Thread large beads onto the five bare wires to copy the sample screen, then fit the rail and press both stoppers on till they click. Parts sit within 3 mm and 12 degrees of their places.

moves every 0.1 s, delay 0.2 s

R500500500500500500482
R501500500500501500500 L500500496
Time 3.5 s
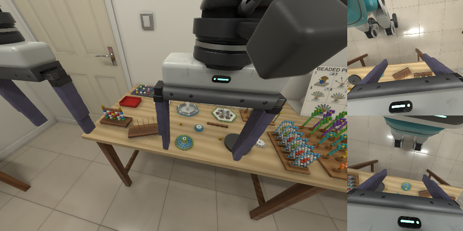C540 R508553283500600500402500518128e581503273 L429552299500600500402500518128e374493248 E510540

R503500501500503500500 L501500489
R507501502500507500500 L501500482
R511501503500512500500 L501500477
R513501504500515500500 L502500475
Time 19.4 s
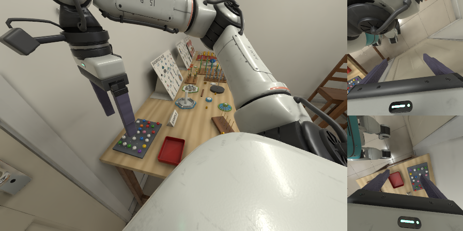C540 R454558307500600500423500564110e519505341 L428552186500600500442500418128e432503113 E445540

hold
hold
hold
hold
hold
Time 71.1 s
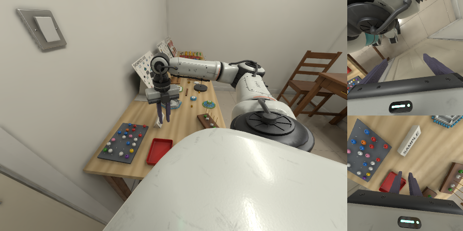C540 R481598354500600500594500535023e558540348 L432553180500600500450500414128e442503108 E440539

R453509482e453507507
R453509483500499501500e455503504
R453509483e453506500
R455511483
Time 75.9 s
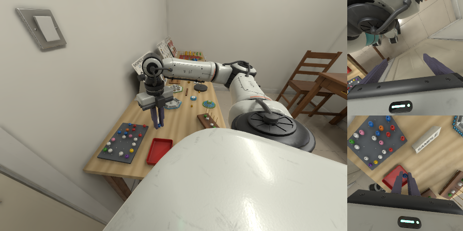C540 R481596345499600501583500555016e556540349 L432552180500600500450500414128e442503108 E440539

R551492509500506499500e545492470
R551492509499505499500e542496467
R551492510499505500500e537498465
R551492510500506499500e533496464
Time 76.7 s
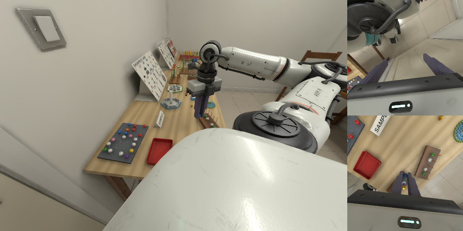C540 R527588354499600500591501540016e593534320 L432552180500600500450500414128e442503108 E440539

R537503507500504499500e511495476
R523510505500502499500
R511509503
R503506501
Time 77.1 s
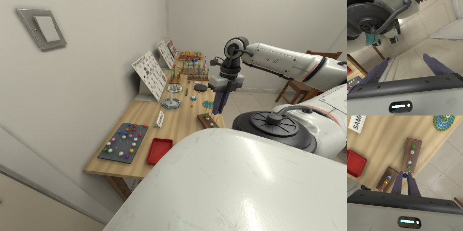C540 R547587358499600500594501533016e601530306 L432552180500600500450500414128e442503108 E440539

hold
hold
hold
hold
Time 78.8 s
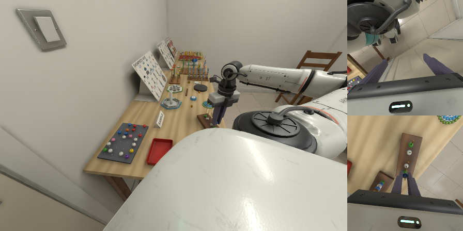C540 R550607359500600500595500532016e601533305 L432553180500600500450500414128e442503108 E440539

hold
R500501500
hold
hold
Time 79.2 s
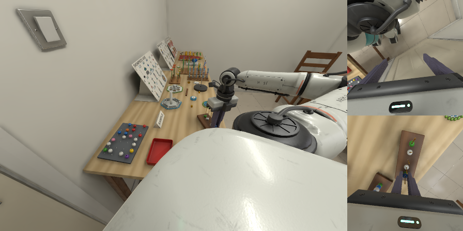C540 R550612360500600500595500532016e601533306 L432553180500600500450500414128e442503108 E440539

R500500500500500500507
hold
hold
hold
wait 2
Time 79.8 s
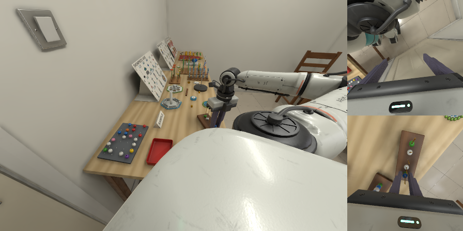C540 R550612360500600500595500532023e601533306 L432553180500600500450500414128e442503108 E440539

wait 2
R500491500
R500480500
R500466500e501498497
R498456500e500500500
R491457498
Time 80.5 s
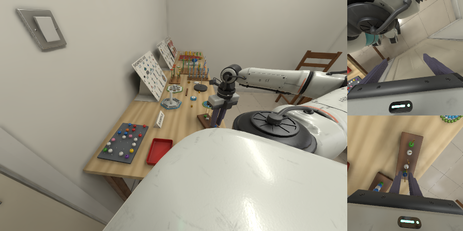C540 R550607360500600500595500532023e601532305 L432553180500600500450500414128e442503108 E440539

R481465496499502500500
R466484494499504500500
R453502493499505500500
R447509492500505500500e477504538
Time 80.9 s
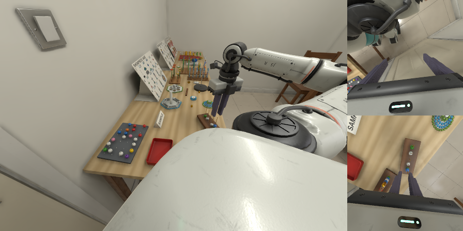C540 R545589359500600501595500531023e600531307 L432552180500600500450500414128e442503108 E440539

R446511491500505500500
R447511491500506500500
R447510491500506500500
R447510491500505501500
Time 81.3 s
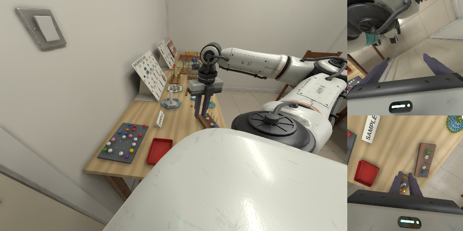C540 R523591355500600500597500523023e590531323 L432552180500600500450500414128e442503108 E440539

R448511492500505501500
R447511492500506501500
R447510492500506500500
R447510492500505500500
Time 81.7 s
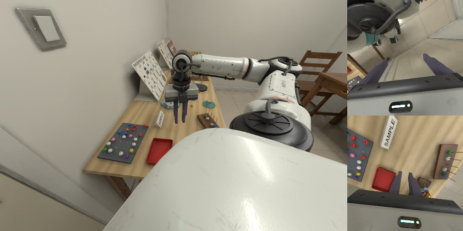C540 R499596351500600500599500515023e573535340 L432552180500600500450500414128e442503108 E440539

R448510491500505501500
R448510491501505501500e449510513
R448511492501505501500e447510508
R448512492500506501500e449510504
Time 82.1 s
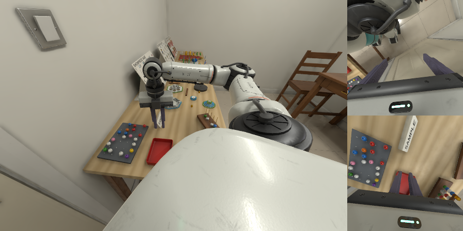C540 R476601348501600500600499506023e550543350 L432552180500600500450500414128e442503108 E440539

R452515492500506501500e454511500
R465517495501504501500
R480520497
R492515499
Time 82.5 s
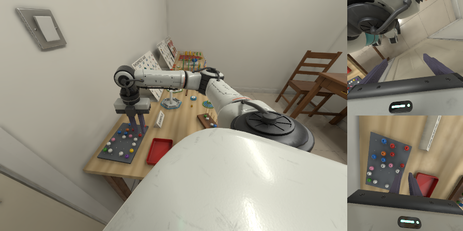C540 R453606344501600500600499498023e526548353 L432552180500600500450500414128e442503108 E440539

R498508500
hold
hold
hold
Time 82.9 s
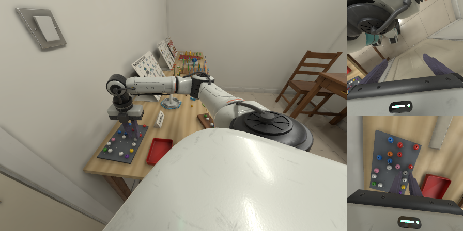C540 R447613343500600500600500496023e521551352 L432552180500600500450500414128e442503108 E440539

hold
hold
R500504500
R501508500
R501510500
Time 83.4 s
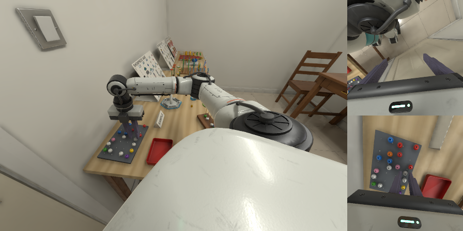C540 R447613343500600500600500496023e522551352 L432552180500600500450500414128e442503108 E440539

R500511500
R500510500
R500507500
hold
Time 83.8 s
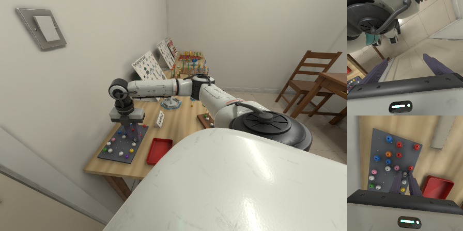C540 R448617343500600500600500496023e522552352 L432552180500600500450500414128e442503108 E440539

hold
R500500500500500500491
hold
hold
hold
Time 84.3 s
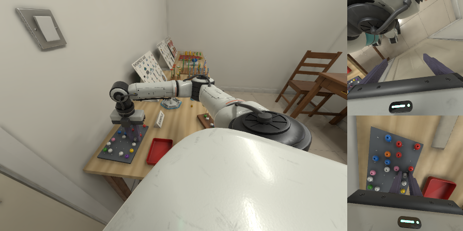C540 R448619343500600500600500496023e522553352 L432552180500600500450500414128e442503108 E440539

hold
hold
R500491500500500500497
R501481500
R507468502
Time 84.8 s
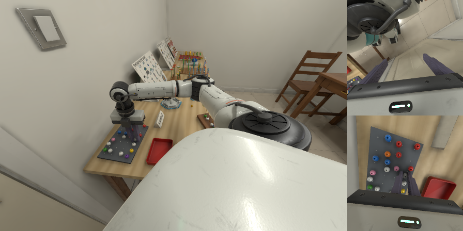C540 R448619343500600500600500496017e522553352 L432552180500600500450500414128e442503108 E440539

R516461503
R530467506500497500500
R543479509500494500500
R550487511499494499500
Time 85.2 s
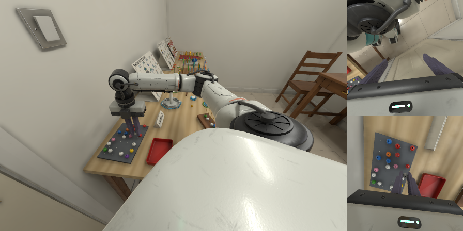C540 R451606344500600501600500496017e525548353 L432552180500600500450500414128e442503108 E440539

R552491511499494499500
R552492511499494500500
R553492511500495500500
R552492511500495499500
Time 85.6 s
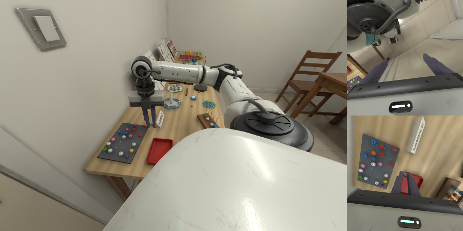C540 R472599348500600501600500505017e546543351 L432552180500600500450500414128e442503108 E440539

R552492511499494499500
R552492511499495499500
R552492511500495499500e541490470
R552492511500494499500
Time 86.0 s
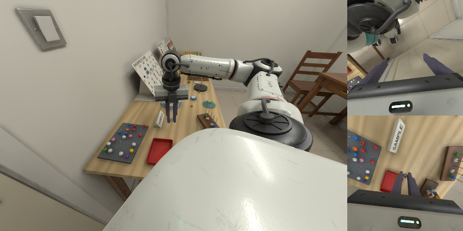C540 R496595353499600500599501514017e570536342 L432552180500600500450500414128e442503108 E440539

R552492511500494500500
R552492512500495500500
R552492512500495499500e525498468
R551493511500494499500
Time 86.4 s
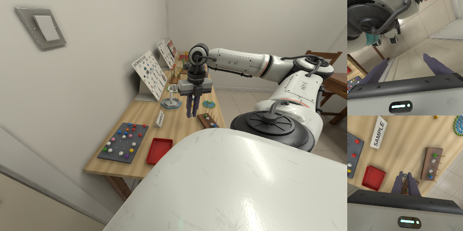C540 R519591358499600500597501523017e587531327 L432552180500600500450500414128e442503108 E440539

R548496511500493499500
R537503508
R524510505
R512510503
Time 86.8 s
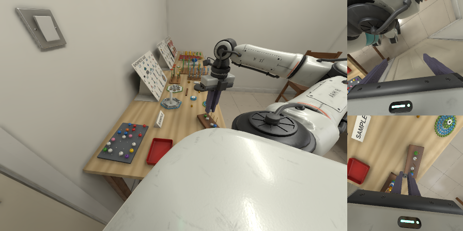C540 R542588363500600500595500531017e597530313 L432552180500600500450500414128e442503108 E440539

R503506501500500500500
hold
hold
R500500500
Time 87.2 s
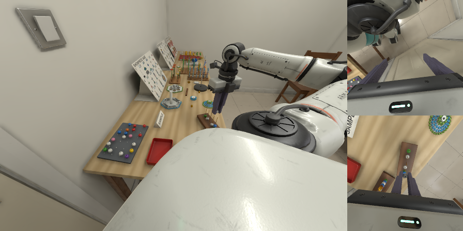C540 R548592365500600500595500532017e599530309 L432552180500600500450500414128e442503108 E440539

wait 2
R499504502
R498508504
R499510504
R500511502
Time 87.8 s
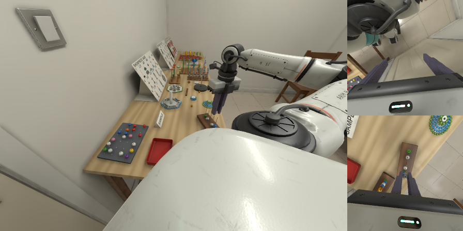C540 R548593365500600500595500532017e599530310 L432552180500600500450500414128e442503108 E440539

R500510500
R500510500
R500515500e500506501
R500521500
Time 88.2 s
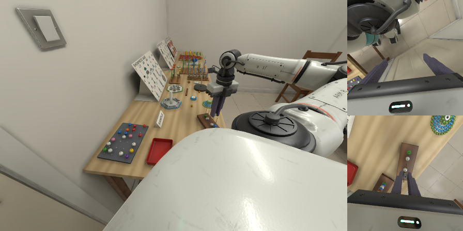C540 R548598366500600500595500532017e598530310 L432552180500600500450500414128e442503108 E440539

R500523501
R500523500
R500517500
R500510500
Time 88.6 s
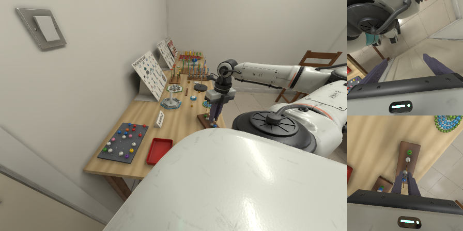C540 R548607366500600500595500532017e598532311 L432552180500600500450500414128e442503108 E440539

R500505500
hold
hold
hold
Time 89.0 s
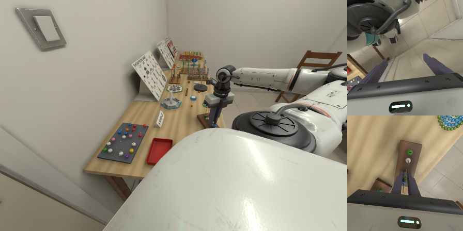C540 R548611366500600500595500532017e598532311 L432552180500600500450500414128e442503108 E440539

R500499500500500500507
hold
R500500500
hold
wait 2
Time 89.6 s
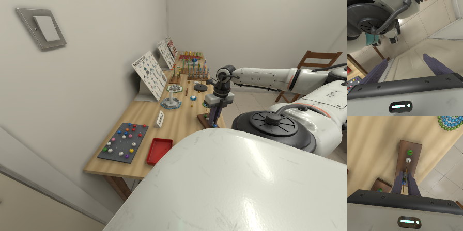C540 R548611366500600500595500532024e598532311 L432552180500600500450500414128e442503108 E440539

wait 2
R500492500
R500483500
R500470500e501500498
R499459500e501498498
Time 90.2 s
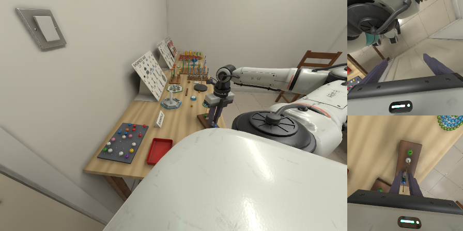C540 R548610366500600500595500532024e598532311 L432552180500600500450500414128e442503108 E440539

R495457499e498497503
R488462496e496499508
R473479492
R460497488
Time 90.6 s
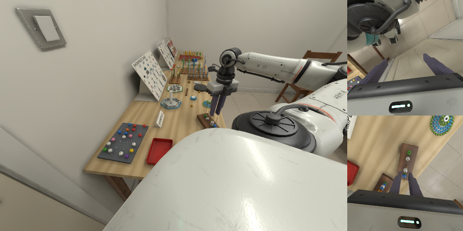C540 R547594366500600500595500532024e598531311 L432552180500600500450500414128e442503108 E440539

R453506485
R452509485
R452510485
R452510485
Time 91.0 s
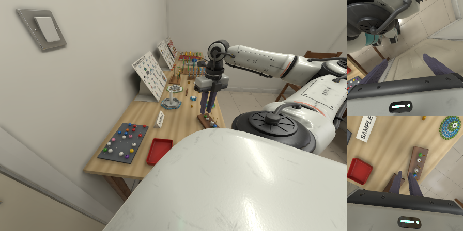C540 R531590361500600500595500532024e593531319 L432553180500600500450500414128e442503108 E440539

R452510485
R452510486
R452510486
R452509486
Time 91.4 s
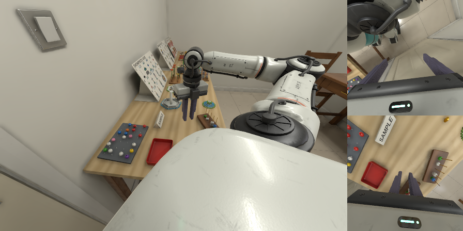C540 R510594354500600500595500532024e581533333 L432553180500600500450500414128e442503108 E440539

R452509485500500500500
R453510485
R452510486
R452509486
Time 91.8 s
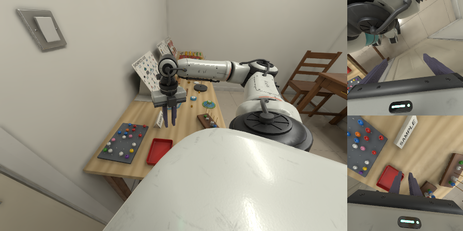C540 R488599348501600500595499532024e562539346 L432553180500600500450500414128e442503108 E440539

R452509486e450512509
R453510486e451509505
R455512486e455507502
R459515487e460509499
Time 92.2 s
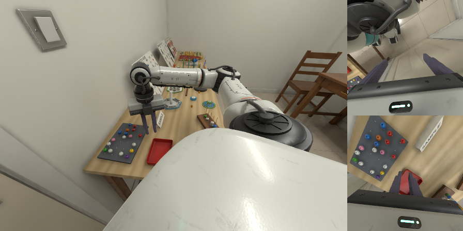C540 R466603341501600500595499532024e539546352 L432553180500600500450500414128e442503108 E440539

R471517491
R484518495
R494513499
R498506500
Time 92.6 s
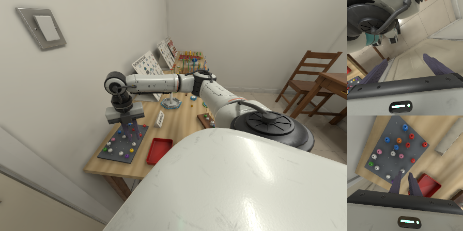C540 R449609336501600500595499532024e522549352 L432552180500600500450500414128e442503108 E440539

R500502500
R501501500
hold
hold
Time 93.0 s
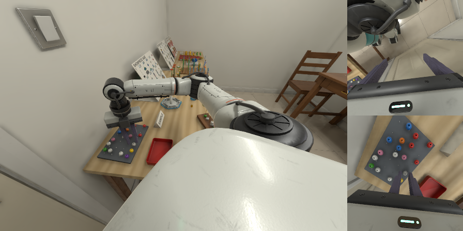C540 R447613336500600500595500532024e520551352 L432552180500600500450500414128e442503108 E440539

hold
R500503500
R500507500
R500510500
R500511500
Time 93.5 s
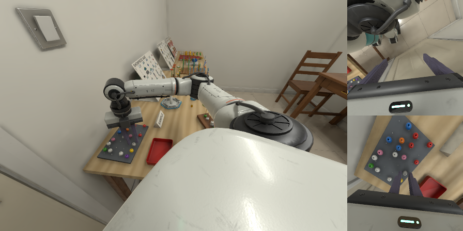C540 R447613336500600500595500532024e521551352 L432552180500600500450500414128e442503108 E440539

R500509500
R500507500
hold
hold
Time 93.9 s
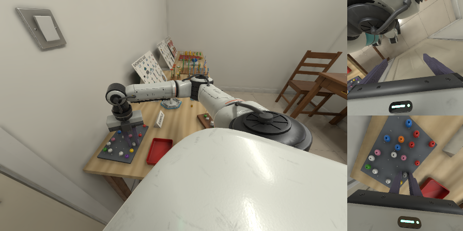C540 R448618336500600500595500532024e521552352 L432552180500600500450500414128e442503108 E440539

R500499500500500500491
hold
R500500500
hold
R500500500500500500497
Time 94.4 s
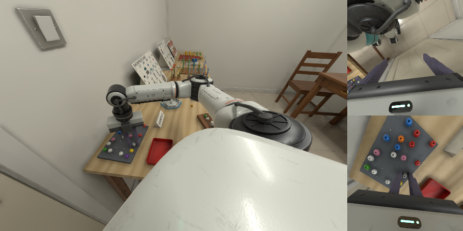C540 R448618336500600500595500532024e521553352 L432552180500600500450500414128e442503108 E440539

hold
hold
R500493500500500500496
R501483500500500500508
R505471502
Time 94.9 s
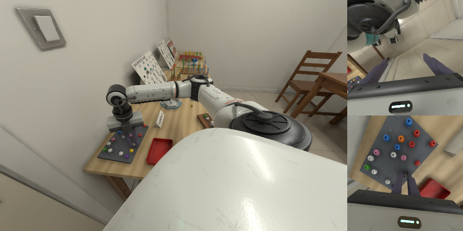C540 R448618336500600500595500532016e521553351 L432552180500600500450500414128e442503108 E440539

R511463505
R524467511
R537477516
R544485518
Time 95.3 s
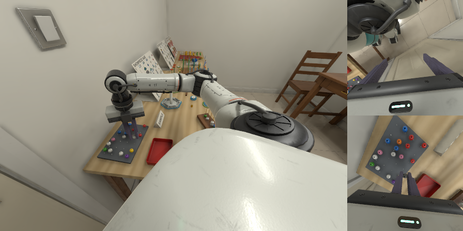C540 R451605337500600500595500532016e523549352 L432552180500600500450500414128e442503108 E440539

R546490519
R546493519
R546493520
R546493520
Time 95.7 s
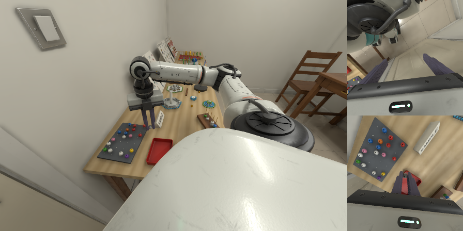C540 R471598346499600500595500532016e542544352 L432552180500600500450500414128e442503108 E440539

R546493519
R546492520
R545492520
R546493520
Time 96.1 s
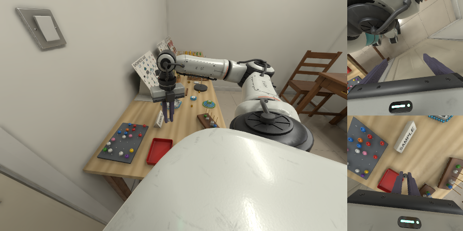C540 R492595354500600500595500532016e563539346 L432552180500600500450500414128e442503108 E440539

R546493520e533494476
R546493520500500500500
R546493519
R546493519
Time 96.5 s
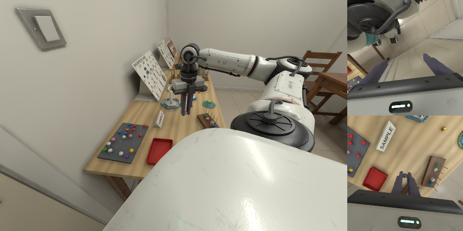C540 R512592363499600500595501532016e579534335 L432552180500600500450500414128e442503108 E440539

R545493520
R545494520
R542497518
R530505513e507501491
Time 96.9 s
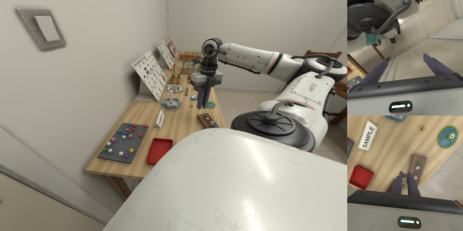C540 R533589372499600499595501532016e589531325 L432552180500600500450500414128e442503108 E440539

R518511508
R508509504
R502505501
hold
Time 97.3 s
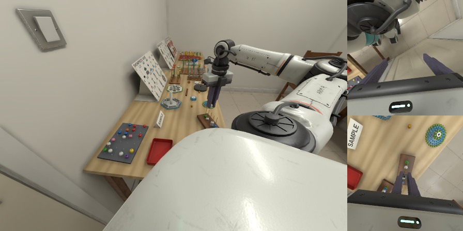C540 R545591377500600499595500532016e593531320 L432553180500600500450500414128e442503108 E440539

R500501500
hold
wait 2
R498504502
R496509504
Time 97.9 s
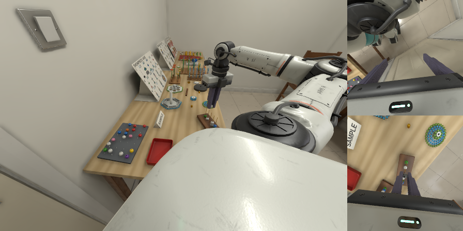C540 R545592377500600500595500532016e593531320 L432553180500600500450500414128e442503108 E440539

R496510503
R498508501
R500506501
R501505501
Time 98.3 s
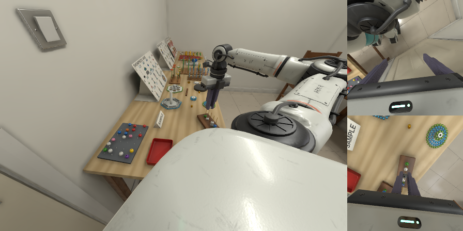C540 R544595378500600500595500532016e592531321 L432552180500600500450500414128e442503108 E440539

R501504500
R501504500
R501504500
R501504501
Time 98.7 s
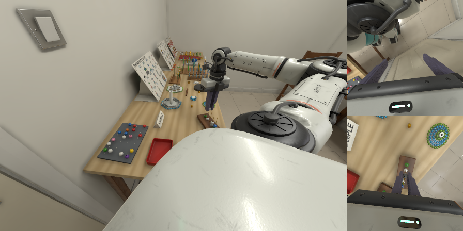C540 R544598378500600500595500532016e592531321 L432552180500600500450500414128e442503108 E440539

R501504501
R501505501
R501510501
R501516501
